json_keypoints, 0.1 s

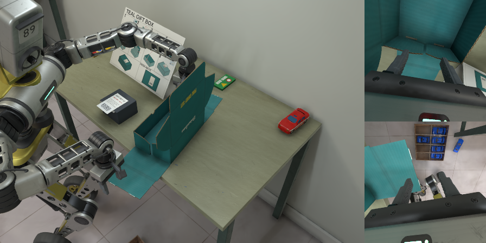R 395 -219 856, 1 0 -100, -36 -93 -1, 60. L 577 236 878, 1 0 -100, -94 35 -1, 72. Base. Camera 757 -821 1818, -13 69 -71, 98 18 -1
{"right": {"points": [393.3, -219.0, 976.0, 409.4, -181.0, 856.4, 380.7, -256.0, 855.6]}, "left": {"points": [576.1, 236.2, 998.4, 534.3, 252.1, 878.0, 620.2, 220.1, 878.9]}, "base": [0.0, 0.0, 0.000]}

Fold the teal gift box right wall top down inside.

{"right": {"points": [389.1, -230.8, 953.3, 403.6, -193.5, 833.3, 374.8, -268.4, 833.4]}, "left": {"points": [577.7, 237.4, 982.3, 534.4, 254.1, 862.4, 621.2, 222.4, 862.2]}, "base": [-0.1, 0.0, 0.000]}
